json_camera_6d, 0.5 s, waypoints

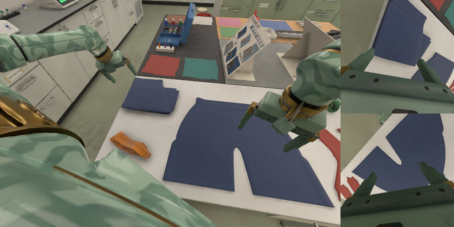R 257 60 378, 0 61 79, -82 -45 35, 110. L -225 -180 668, 30 41 86, 95 -25 -21, 110. Base. Head 35 52. Camera 1428, 0 -61 -79
{"right": {"position": [0.257, 0.060, 0.378], "rotation": [-0.575, 0.646, -0.502, -0.818, -0.454, 0.353], "gripper": 0.110}, "left": {"position": [-0.225, -0.180, 0.668], "rotation": [-0.123, -0.876, 0.467, 0.945, -0.247, -0.213], "gripper": 0.110}, "base": [0.000, 0.000, 0.000], "head": [0.611, 0.909]}

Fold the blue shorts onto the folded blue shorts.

{"right": {"position": [0.257, 0.060, 0.378], "rotation": [-0.575, 0.645, -0.503, -0.818, -0.454, 0.353], "gripper": 0.110}, "left": {"position": [-0.076, -0.171, 0.706], "rotation": [-0.094, -0.853, 0.514, 0.890, -0.304, -0.341], "gripper": 0.110}, "base": [0.000, 0.000, 0.000], "head": [0.611, 0.909]}
